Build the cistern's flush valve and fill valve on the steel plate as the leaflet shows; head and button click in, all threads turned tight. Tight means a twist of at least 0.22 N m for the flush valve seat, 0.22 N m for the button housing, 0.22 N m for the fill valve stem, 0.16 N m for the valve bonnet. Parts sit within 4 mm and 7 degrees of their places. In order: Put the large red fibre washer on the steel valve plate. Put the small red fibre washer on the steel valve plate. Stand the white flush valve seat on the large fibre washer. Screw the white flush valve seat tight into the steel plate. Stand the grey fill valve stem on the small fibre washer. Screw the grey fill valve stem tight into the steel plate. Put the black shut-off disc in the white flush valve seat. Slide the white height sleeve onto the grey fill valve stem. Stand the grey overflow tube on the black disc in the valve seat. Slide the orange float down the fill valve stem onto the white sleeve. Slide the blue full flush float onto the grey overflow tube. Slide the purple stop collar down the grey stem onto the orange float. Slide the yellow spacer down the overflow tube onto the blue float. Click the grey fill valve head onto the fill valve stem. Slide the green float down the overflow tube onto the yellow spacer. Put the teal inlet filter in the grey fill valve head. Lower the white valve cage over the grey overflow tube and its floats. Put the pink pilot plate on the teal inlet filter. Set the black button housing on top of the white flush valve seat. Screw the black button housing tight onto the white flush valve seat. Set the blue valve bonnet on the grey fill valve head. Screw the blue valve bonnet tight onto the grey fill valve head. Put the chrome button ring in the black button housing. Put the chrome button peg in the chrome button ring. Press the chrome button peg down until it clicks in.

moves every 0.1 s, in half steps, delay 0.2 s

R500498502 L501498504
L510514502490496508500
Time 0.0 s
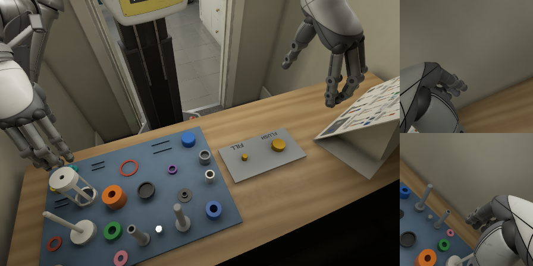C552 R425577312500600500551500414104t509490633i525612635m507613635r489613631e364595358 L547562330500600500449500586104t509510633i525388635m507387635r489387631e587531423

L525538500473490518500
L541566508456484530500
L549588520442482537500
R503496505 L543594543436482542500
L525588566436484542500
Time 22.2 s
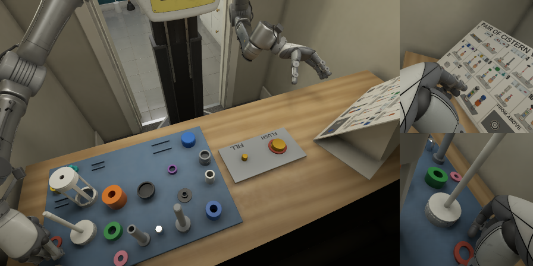C552 R399644276500600500578500437028t514519622i517581623m507547580r489543571e367585375 L592614400523546414403500474104t509510633i525388635m506387635r489387631e544610520

Rt500503499i500498500m500500499r500500499
R500500502t500500499m500500501r500500501
Rt500502500i500495500
Rt501505500
Rt501509500i500496501
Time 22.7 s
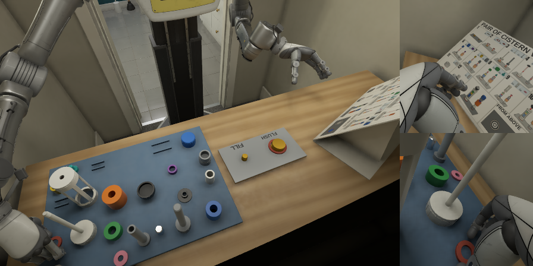C552 R399644276500600500578500437025t515521622i517578623m507547580r489543571e367585375 L592614400523546414403500474104t509510633i525388635m506387635r489387631e544610520

Rt501506500i500496500
Rt501505500i501495500
Rt500501499i500498499r500500499
Rt500504499i501495498m500500498r500500498
Rt500504499m500500496r500500497
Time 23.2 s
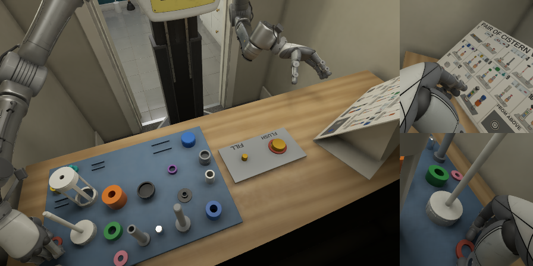C552 R399644276500600500578500437016t516528622i518573623m507547580r489543571e367585375 L592614400523546414403500474104t509510633i525388635m506387635r489387631e544610520

R502498502t500505499r500500497
Rt500505499m500500497r500500497
Rt500505499m500500497r500500497
Rm500500497r500501497
R502492502m500500497
R502482502r500501498
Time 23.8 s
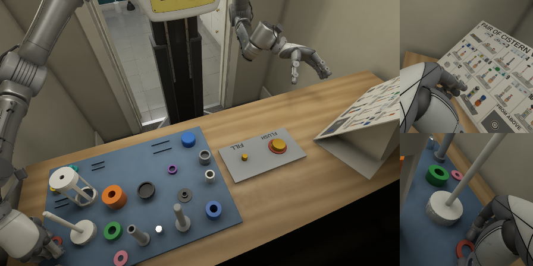C552 R399644276500600500578500437016t516528622i518572623m507547574r489544566e367585375 L592614400523546414403500474104t509510633i525388635m506387635r489387631e544610520

R500470502t500506499
R500460502t501506499i501494499m500501498r500501498
R502442504t501507498m500501497r500501498
R504424504500498500500t501507498i501493498r500501498
R508400504500496500500t501508498i501492497m500501498r500501498
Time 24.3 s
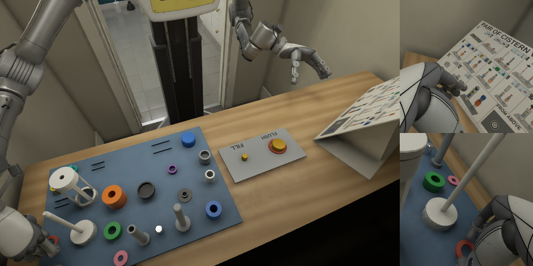C552 R399636276500600500578500437015t516529622i518572624m507548571r489545563e364583376 L592614400523546414403500474104t509510633i525388635m506387635r489387631e544610520

R510384506500494500500t501509498i501491497m500501498
R518374513502492500500t501510497i501490496
R529374521502490498500t501510497i501489496r500500499
R547382532502488498500t501510497
R566400543502484498500t501510497
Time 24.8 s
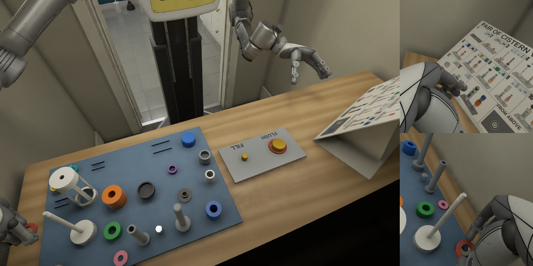C552 R402611278500600500581500441016t516529622i517573624m507549568r489546561e359574374 L592614400523546414403500474104t509510633i525388635m506387635r489387631e544610520

R588434555504480498500
R606468564504476496500
R614496568506476496500
R618508566506476498500e535532481
R618516560504476498500
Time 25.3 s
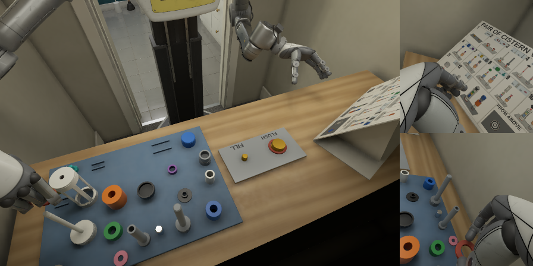C552 R422594290501600502589500455016t516529622i517573624m507549568r489546560e357568371 L592614400523546414403500474104t509510633i525388635m506387635r489387631e544610520

R620524559504474496500
R620530555504476496500
R618536552504476498500
R616540550504476498500
R614544548504476498500
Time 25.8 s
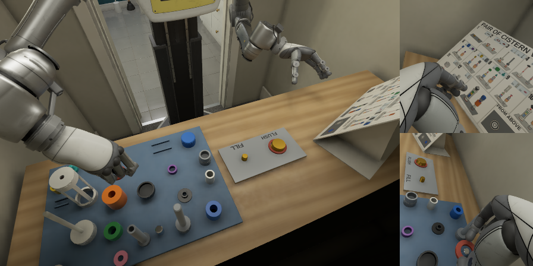C552 R452600305501600506597500474016t516529622i517573624m507549568r489546560e367576366 L592614400523546414403500474104t509510633i525388635m506387635r489387631e544610520

R614546546504478498500e579542481
R614544546502478498500
R616544548502476498500
R614540548502476498500
R614540550504476498500
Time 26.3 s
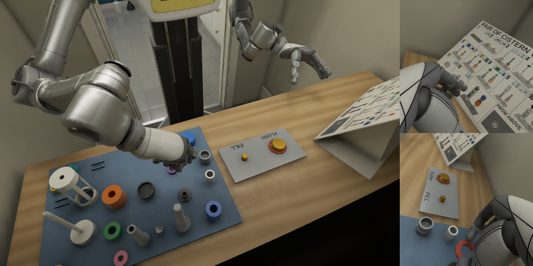C552 R484613318500600510600500497016t516529622i517573624m507549568r489546560e391587359 L592614400523546414403500474104t509510633i525388635m506387635r489387631e544610520

R614538550502478500500
R612534550502478500500
R604532546502478498500
R591532539502480498500e584512499
R577534535502484498500e576512505
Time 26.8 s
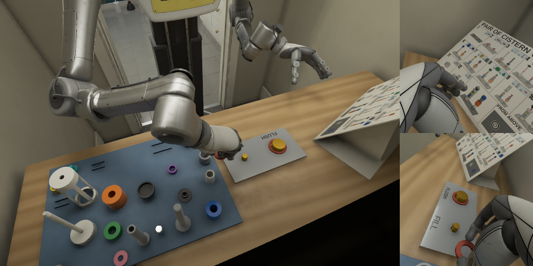C552 R513623330497599513598501518016t516529622i517573624m507549568r489546560e414591355 L592614400523546414403500474104t509510633i525388635m506387635r489387631e544610520

R561534528500488500500
R545538524500490500500
R527536515500494498500
R514530509
R504518504
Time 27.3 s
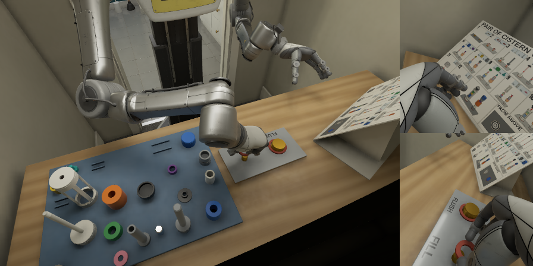C552 R528632337495599514596501529016t516529622i517573624m507549568r489546560e428593356 L592614400523546414403500474104t509510633i525388635m506387635r489387631e544610520

Rt501510498i502489496
hold
hold
R498498500
hold
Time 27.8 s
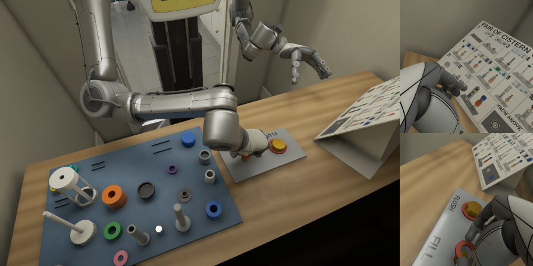C552 R529635337496599514596500529016t516528623i518572624m507549568r489546560e429595357 L592614400523546414403500474104t509510633i525388635m506387635r489387631e544610520

R494498500
R494498500500498500500
hold
hold
hold
R502502502498500502500
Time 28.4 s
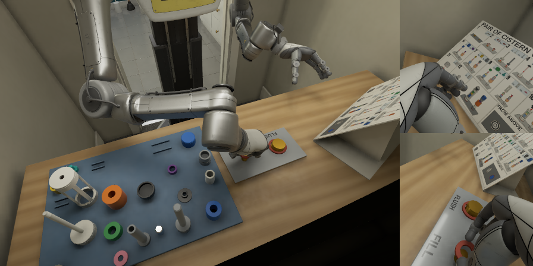C552 R528635337496599514596500530016t516528623i518572624m507549568r489546560e429594357 L592614400523546414403500474104t509510633i525388635m506387635r489387631e544610520

R502508502496500502500
R502512500496500502500
R500512500
R498510502
R498510502
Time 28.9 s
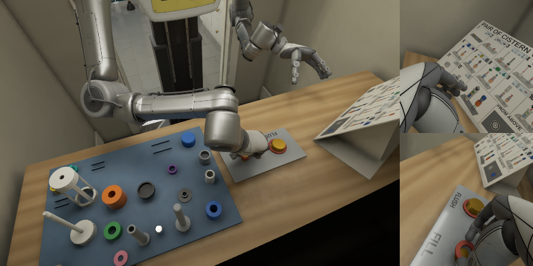C552 R529638337495599512595502530016t516528623i518572624m507549568r489546560e430595357 L592614400523546414403500474104t509510633i525388635m506387635r489387631e544610520

hold
hold
R498498502
hold
hold
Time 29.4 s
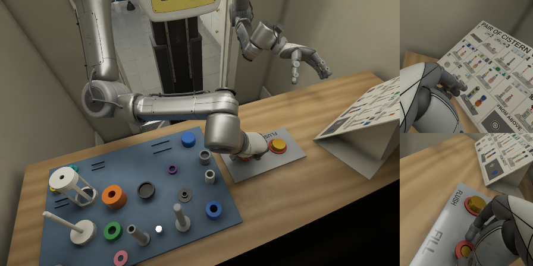C552 R529639337495599512596502530016t516528623i518572624m507549568r489546560e430595358 L592614400523546414403500474104t509510633i525388635m506387635r489387631e544610520

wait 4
R498508502
R498516502
R500516502
R500512502
R498508502
hold
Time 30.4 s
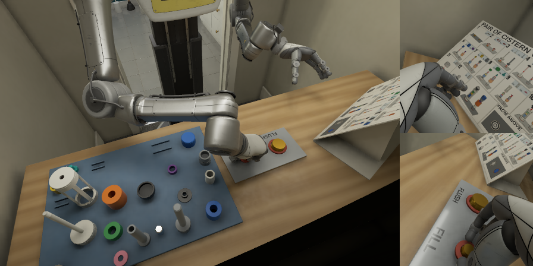C552 R529642337495599512595502530016t516528623i518572624m507549568r489546560e430596358 L592614400523546414403500474104t509510633i525388635m506387635r489387631e544610520

R498500502
hold
Rt501508497i501493497
Rt500503499i500498499
Rt500499500i500501500
hold
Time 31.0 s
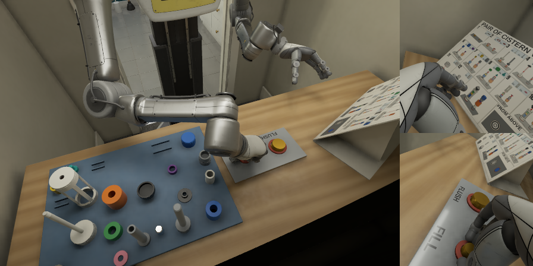C552 R529643337495599512596502530016t516528623i518572623m507549568r489546560e430596359 L592614400523546414403500474104t509510633i525388635m506387635r489387631e544610520

Rt500498500i500501500
Ri500502500
Rt499497500i499504500
Rt499494500i499507500m500499503r500499503
Rt499493500i499507500m500498507r500498506
Rm500498508r500497507
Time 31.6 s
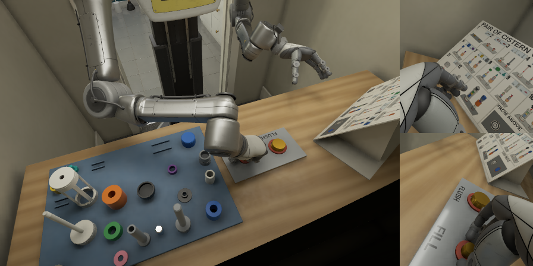C552 R529643337495599512596502530020t516526623i518574623m507549568r489546560e430596359 L592614400523546414403500474104t509510633i525388635m506387635r489387631e544610520

Rt500498499m500499508r500498507
Rm500500505
R498496502r500500503
R498478502m500500501
R498458500m500500501
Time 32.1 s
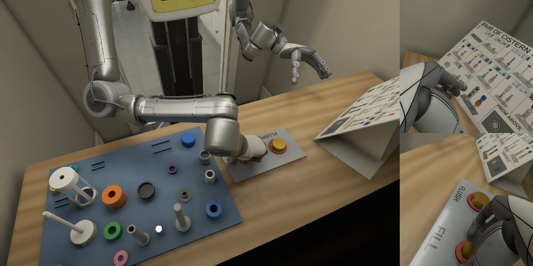C552 R529643337495599512596502530028t515520622i517581623m507547579r489543570e430596359 L592614400523546414403500474104t509510633i525388635m506387635r489387631e544610520

R498448500
R498450502
R498468502
R500486500
hold
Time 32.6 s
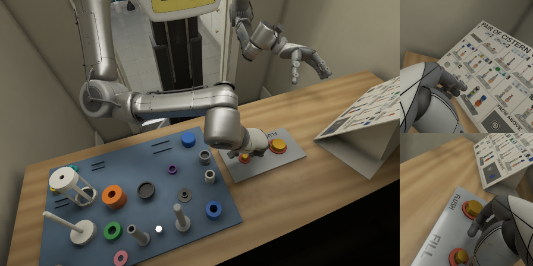C552 R529633337495599511596502530028t515520622i517581623m507547580r489543571e429593356 L592614400523546414403500474104t509510633i525388635m506387635r489387631e544610520

hold
hold
Rt499498503i500504504m500500504
Rt498490510i502514511m499505524
Rt496479512i503524511m498530547
Rt495476507i506521506m500557547
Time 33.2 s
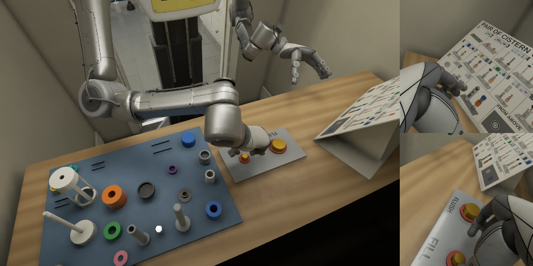C552 R529632337495599512596502530031t514518624i517584626m507546583r489543571e430593356 L592614400523546414403500474104t509510633i525388635m506387635r489387631e544610520

R498498502t497481501i506514501m501557528
Ri506507499m502534506
Rm501515500
hold
R494496500500502500500t501504501i500501500m500496501
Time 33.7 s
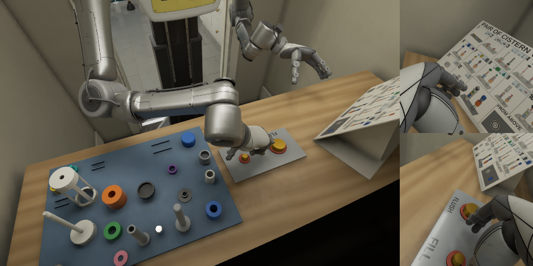C552 R529632337495599512596502530103t509491633i525611635m506608635r489543571e430593356 L592614400523546414403500474104t509510633i525388635m506387635r489387631e544610520

R470488487502510500500t501508501i500499499m500490500
R441478472504520500500t502510501i500495500m500488500
R411466459506526500500t502510500i500492500m500490500
R394460450506526500500t502509500i500491500m500495500
R386458446506524500500t501503500i500491500m500496500
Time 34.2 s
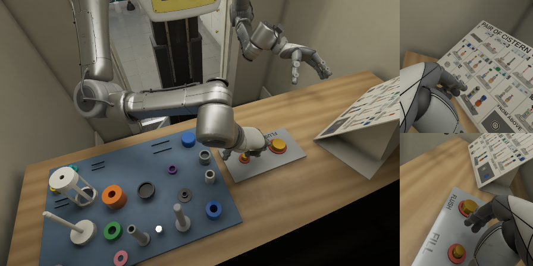C552 R523630334495599513597502523090t510498634i525606636m507602635r489543571e424593356 L592614400523546414403500474104t509510633i525388635m506387635r489387631e544610520

R384458446506524500500t501503500i500498500
R386456444506526500500i500497500m500498500e418482507
R384456444508526500500t500503500i500501500
R386456446508526500500t500500499i500502500
R386456446506528500500t500500499i500499500
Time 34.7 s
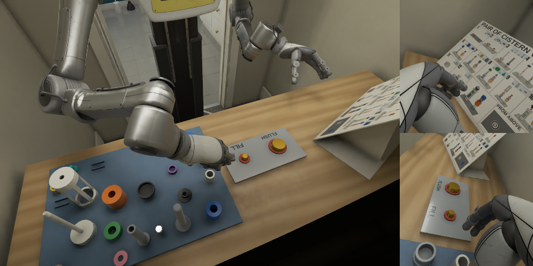C552 R493619319500598519600500498072t511507634i525596636m507595635r489543571e397589357 L592614400523546414403500474104t509510633i525388635m506387635r489387631e544610520

R386458446506528500500t500504500i500499500m500498500
R386458446506528500500t500500501i500502500m500499500
R386458446506528500500i500500499
R386456446506528498500i500498499m500501500
R386456446506528498500
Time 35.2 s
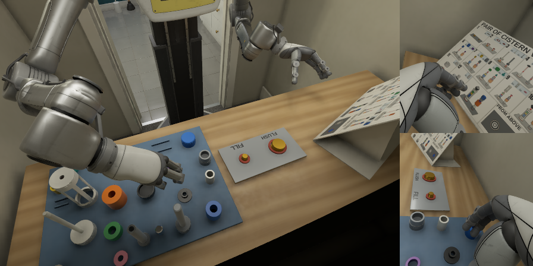C552 R463608305506597524596500473071t512508634i525598636m507594635r489543571e378580361 L592614400523546414403500474104t509510633i525388635m506387635r489387631e544610520

R386458446506528498500e458468510
R388458448506526498500
R392458450504526498500
R402464454504524498500
R413472461504522498500
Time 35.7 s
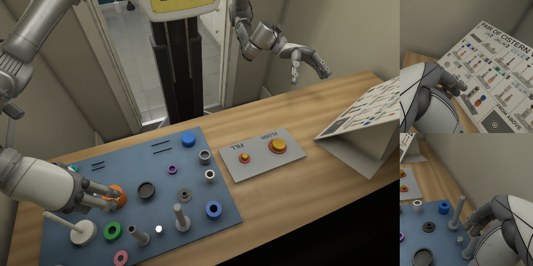C552 R434597291515595527587500451071t511507634i525595635m507595635r489543571e366571363 L592614400523546414403500474104t509510633i525388635m506387635r489387631e544610520

R433484469502518498500
R451496478500512500500
R474502489500506502500
R492500498
hold
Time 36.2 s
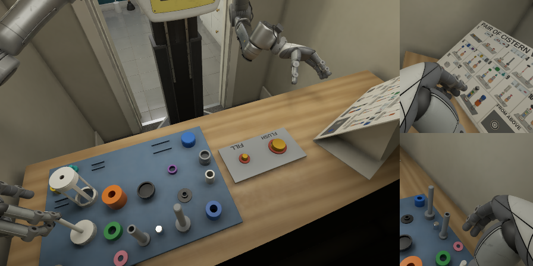C552 R416593282521594526578500438071t511507634i525595635m507595635r489543571e363567364 L592614400523546414403500474104t509510633i525388635m506387635r489387631e544610520

hold
hold
hold
R504498504
R506496504
hold
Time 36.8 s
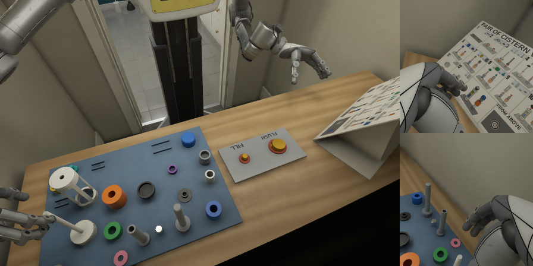C552 R416593281521594526578500437071t511507634i525595635m507595635r489543571e363567364 L592614400523546414403500474104t509510633i525388635m506387635r489387631e544610520

hold
hold
R502522502
R502548502
R502574502
R502588502
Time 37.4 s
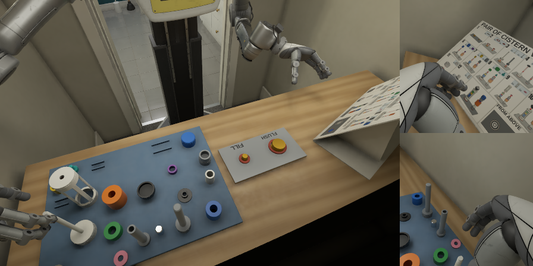C552 R416596282521594526578500437071t511507634i525595635m507595635r489543571e363569365 L592614400523546414403500474104t509510633i525388635m506387635r489387631e544610520

R502598502
R502598502
R500596504
R502592504
R500580502
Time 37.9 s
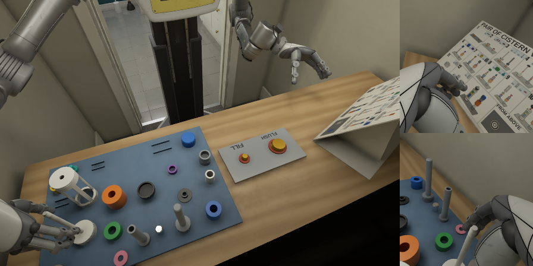C552 R417620281521594527578500437071t511507634i525595635m507595635r489543571e368579367 L592614400523546414403500474104t509510633i525388635m506387635r489387631e544610520

R502568502
R502552502
R502534502
R502516502
R500504502
